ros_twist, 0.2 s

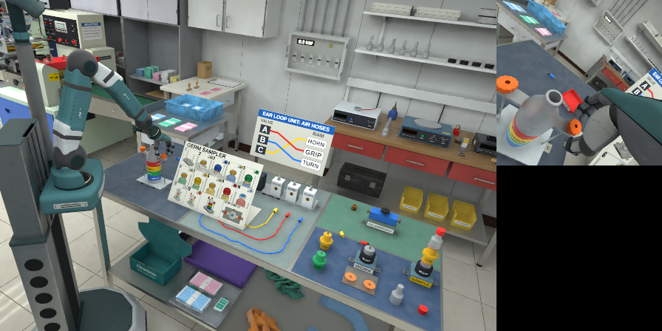R 414 276 1035, 0 0 -100, 81 59 0, 41, tips 16 19 124, 24 75 125, 6 74 125. Base. Camera 335 -1233 1786, 29 83 -47, 95 -29 9

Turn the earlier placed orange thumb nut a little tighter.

twist: {linear: {x: -0.002, y: 0.000, z: -0.001}, angular: {x: -0.27, y: -0.27, z: 0.52}}
gripper: {position: 0.032}
thumb: {thumb_x: 0.001, thumb_y: 0.024, thumb_z: 0.000}
index: {index_x: -0.002, index_y: -0.024, index_z: -0.002}
middle: {middle_x: 0.000, middle_y: -0.019, middle_z: 0.000}
cmd_vel: {linear: {x: 0.000, y: 0.000}, angular: {z: 0.00}}
